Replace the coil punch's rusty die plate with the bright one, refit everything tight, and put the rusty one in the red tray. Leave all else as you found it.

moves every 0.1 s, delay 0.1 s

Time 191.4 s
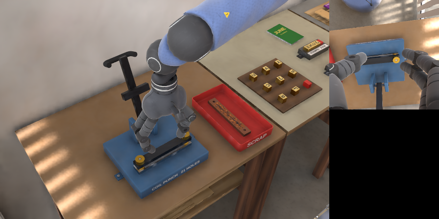C545 R505690413500600500410500457070t500453675i515545677m485546677e603584464

hold
hold
hold
hold
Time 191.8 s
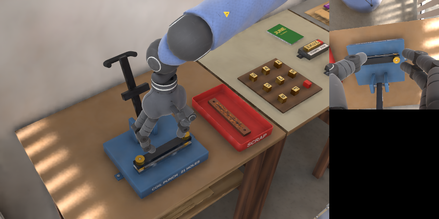C545 R505690413500600500410500457070t500453675i515545677m485546677e603584464

hold
hold
hold
hold
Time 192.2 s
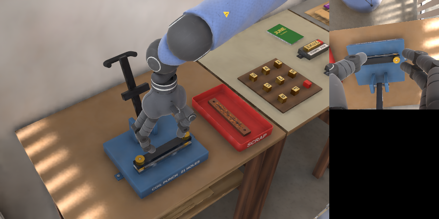C545 R505690413500600500410500457070t500453675i515545677m485546677e603584464

done
